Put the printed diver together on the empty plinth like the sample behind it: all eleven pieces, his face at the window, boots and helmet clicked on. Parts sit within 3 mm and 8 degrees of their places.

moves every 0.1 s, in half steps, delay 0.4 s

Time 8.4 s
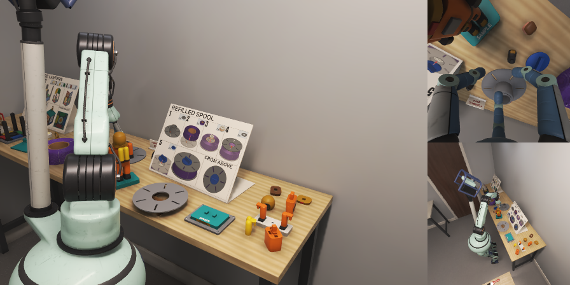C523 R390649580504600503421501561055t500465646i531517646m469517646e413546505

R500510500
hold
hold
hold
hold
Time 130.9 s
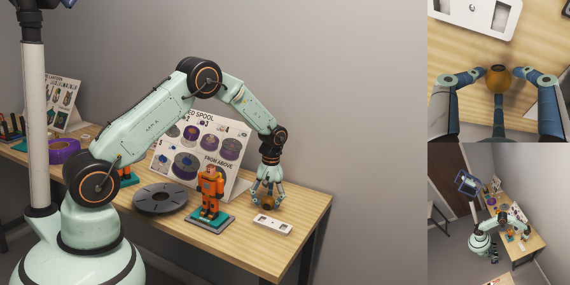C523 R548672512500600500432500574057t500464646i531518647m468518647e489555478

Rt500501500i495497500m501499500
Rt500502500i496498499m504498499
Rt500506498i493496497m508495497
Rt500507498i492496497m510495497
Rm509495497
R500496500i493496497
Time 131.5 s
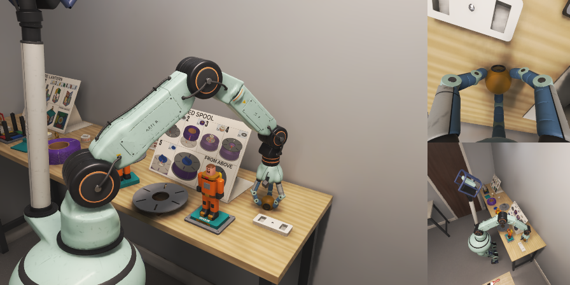C523 R548672512501600500432500574047t500468647i526515647m472516647e489555478

R497478499
R492456502501502497500
R471436505505504491500
R446422508509508487500
R423414510514510482500
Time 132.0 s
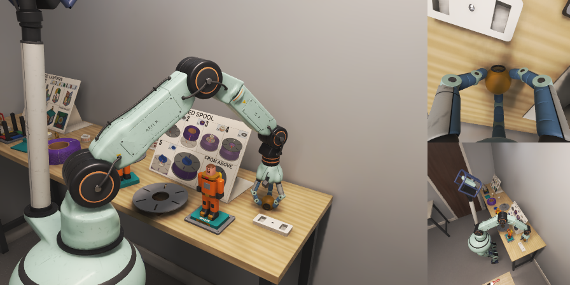C523 R548672512500600500432500574045t500468646i526515647m473515647e488554477

R409412510516512481500
R402410504513514485500
R404410495510514493500
R410410479505514502500
R419412461497516512500
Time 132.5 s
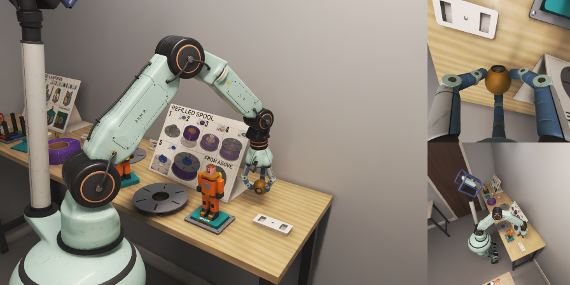C523 R535652514512599508437502578045t500468646i526515646m473515647e468533470

R426412447490514520500
R434416436487514524500
R441432433486512522500
R448454438486508518500
R466492461490504511500
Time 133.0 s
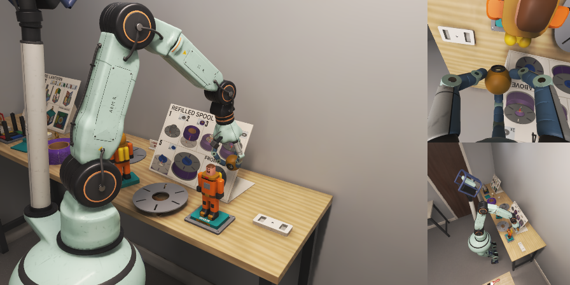C523 R511628508515598510449499586045t500468646i526515646m473515647e444519454

R484522481495502507500
R497526495
hold
hold
R500500500
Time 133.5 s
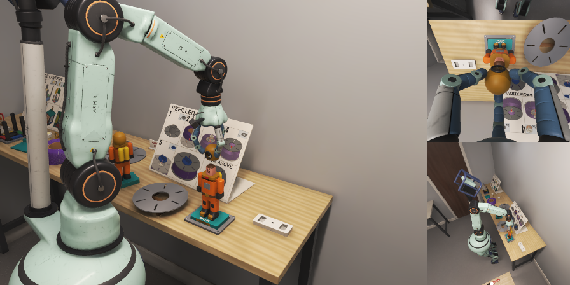C523 R497617494501600500456501590045t500468646i526515646m473515647e435516447

hold
Ri494495498m508495497
hold
R498504501
R498508501501500497500
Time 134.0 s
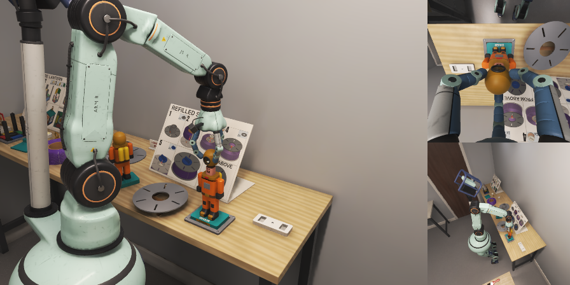C523 R497620493500600499456501590045t500468646i526515646m473515647e436517447

R498512501
R497512499499500498500
R499512498
R500510500
R500510500
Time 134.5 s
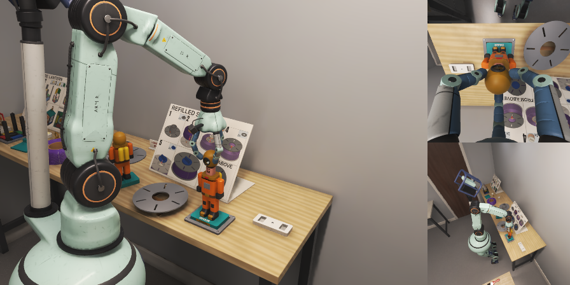C523 R497621494501600500456501590045t500468646i526514646m474515646e436517447

R500512500
R500512500
R500512500
R500512500
R500510500
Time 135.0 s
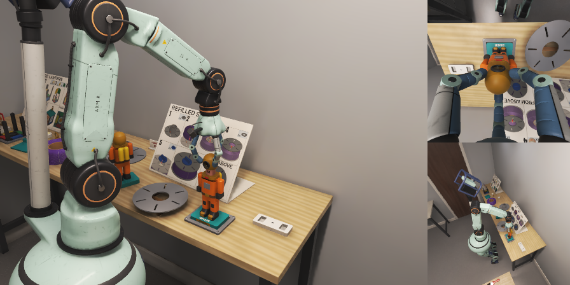C523 R497624493502600499456501590045t500468646i526514646m474515646e437517448

R500510500
R500512500
R500512500t500507498i493496498m507494498
R500510500
R500506500
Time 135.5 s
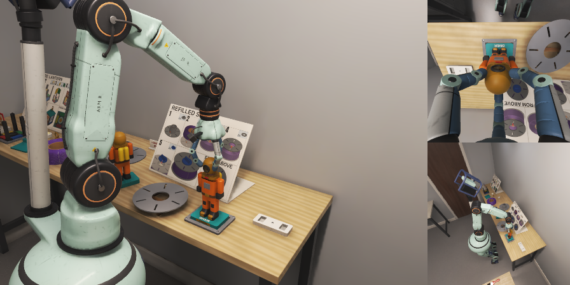C523 R497627493502600499456502590045t500468646i526514646m474515646e438517449

hold
R500500500
hold
hold
hold
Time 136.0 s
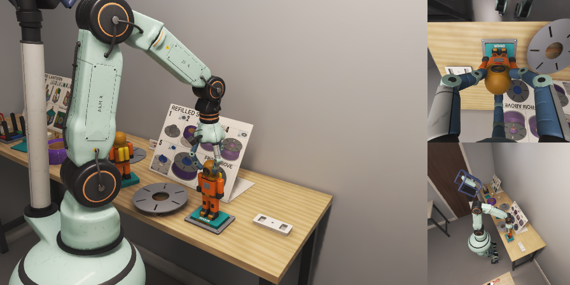C523 R497629493502600499456502590045t500468646i526514646m473515647e439517450

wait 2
Rt500509497i490495497m510493496
Rt500516494i482490492m519488491
Rt500523490i474485486m527483485
R500502500m527483485
R500508500
R500514500i475485487
R500520500
R500526500500500500500
R500530500t500521492i474485486m528484486
R500532500
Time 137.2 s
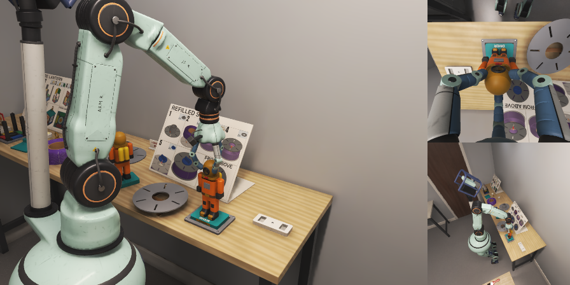C523 R497629493502600499456501590043t500470646i524514645m474515646e439517450

R500532500
hold
R500522500
R500514500
R500504500
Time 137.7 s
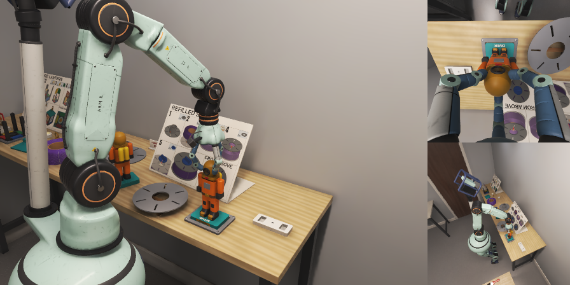C523 R497630493503600500456502590043t500469645i524513644m473515645e440517450

R500496500
hold
hold
hold
Rt500517494i480489491m521488490
R500498500t500506499i493496498m508496498
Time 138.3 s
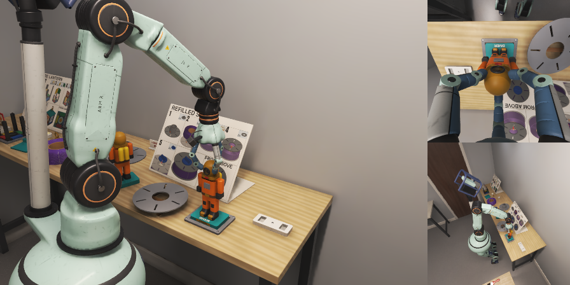C523 R497629494502600499456502590043t500469645i524513645m474515646e439517450

Rt500499500i501500500m499500500
Rt500497500i502501500m497501500
Rt500497500i502502500m497501500
hold
Rt500499500m499501500
Ri503502500m498501500
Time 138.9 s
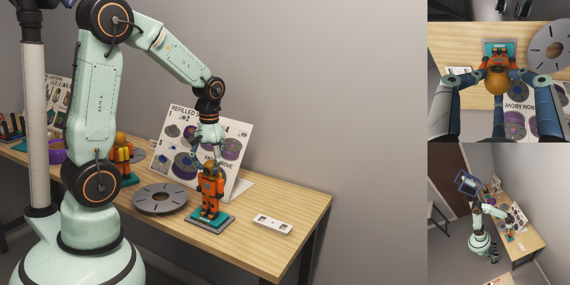C523 R497629493502600499456501590047t500467646i526514645m472516646e439517450

Rt500499500i504502501m498502500
Ri504502501
Rt500499500i503502501
hold
R500496500
R500480500
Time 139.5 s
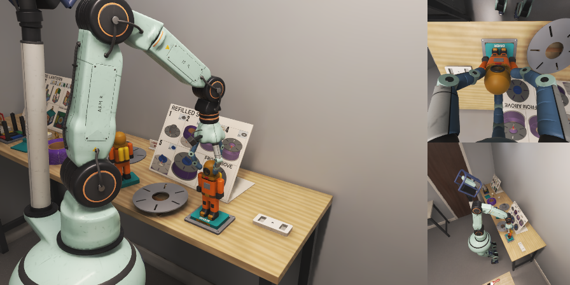C523 R497629494502600499456501590055t500465646i530517646m469518646e439517450

R498464501
R489448510505500493500
R481436520510500484500
R472436529515500480500
R468442535518500478500
R473452533517500481500
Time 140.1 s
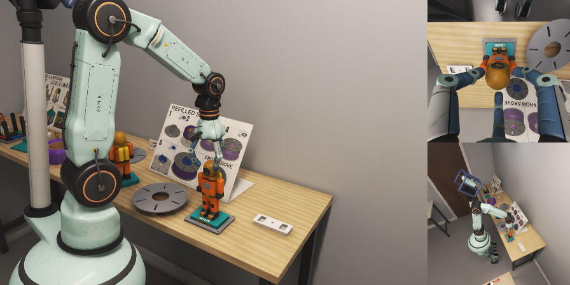C523 R497624494503600500456501590057t500464646i532518647m468518646e435516446

R480466523512500488500
R489482514506500495500
R496494506
hold
R500500500
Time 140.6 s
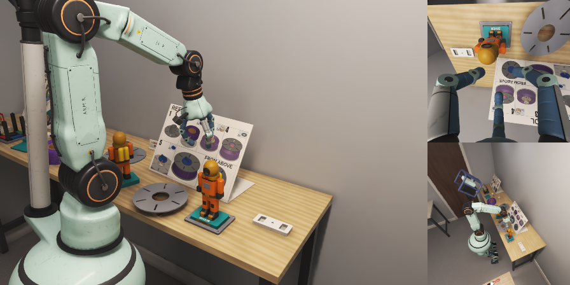C523 R490608502521597513456497590057t500464646i532518647m468518646e422515433

hold
hold
hold
hold
hold
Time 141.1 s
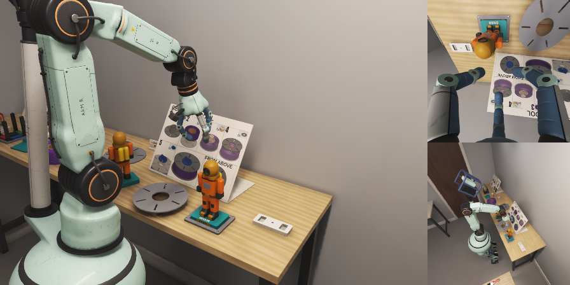C523 R489607503522596515456496590057t500464646i532518647m468518646e422515433

hold
hold
hold
hold
hold
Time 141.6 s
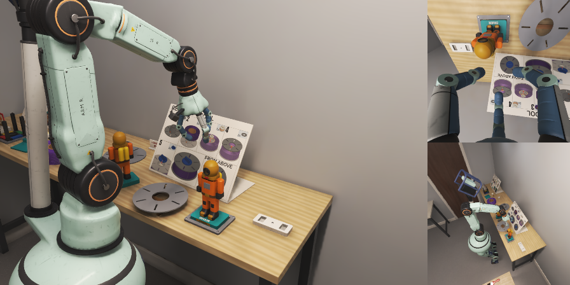C523 R489607503522596515456496590057t500464646i532518647m468518646e422515433

done
